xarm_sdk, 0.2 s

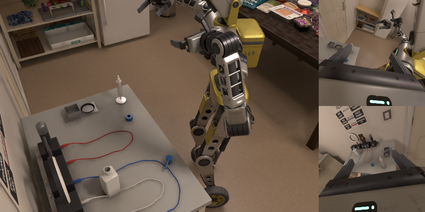R 374 -104 406, 65 70 -30, 69 -71 -16, 110. L 242 290 500, 38 -85 -36, -90 -44 9, 110. Base. Camera 381 1183 1016, -3 -73 -68, -100 4 0
right.set_servo_cartesian([374.2, -104.2, 405.6, -151.8, -69.9, 17.6])
right.set_gripper_position(850)
left.set_servo_cartesian([242.2, 289.7, 500.1, 165.5, -67.9, -50.6])
left.set_gripper_position(850)
base.move(0.0, 0.0, 0.0)

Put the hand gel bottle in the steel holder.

right.set_servo_cartesian([374.1, -105.2, 405.6, -151.7, -69.9, 17.5])
left.set_servo_cartesian([242.1, 289.1, 500.5, 165.6, -67.9, -50.6])
base.move(47.2, -2.9, -6.1)
